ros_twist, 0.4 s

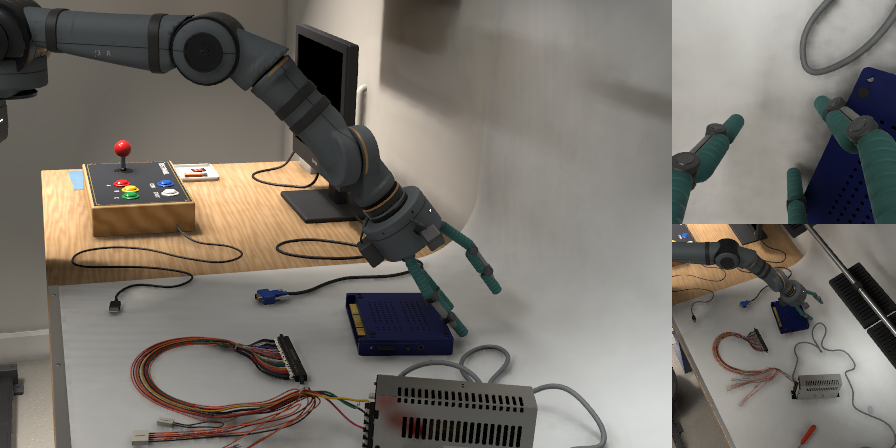R 884 -39 38, 63 7 -77, -29 -90 -33, 84. Base. Camera 653 -1263 563, 2 95 -31, 100 -1 4

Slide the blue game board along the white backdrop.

twist: {linear: {x: -0.092, y: 0.014, z: -0.010}, angular: {x: 0.00, y: -0.01, z: 0.24}}
gripper: {position: 0.084}
cmd_vel: {linear: {x: 0.000, y: 0.000}, angular: {z: 0.000}}
